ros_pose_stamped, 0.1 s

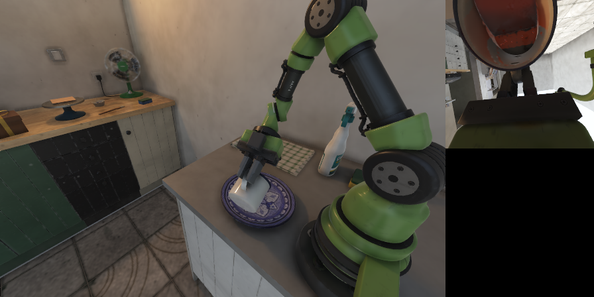R 228 52 165, -8 75 -66, -99 -10 0, 13. Camera 61 314 429, 58 -62 -53, -73 -68 0
pose: {position: {x: 0.2281, y: 0.0521, z: 0.1651}, orientation: {x: -0.676, y: 0.610, z: 0.308, w: 0.276}}
gripper: {position: 0.0129}

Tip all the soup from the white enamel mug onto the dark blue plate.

pose: {position: {x: 0.2293, y: 0.0414, z: 0.1642}, orientation: {x: -0.660, y: 0.595, z: 0.341, w: 0.307}}
gripper: {position: 0.0005}
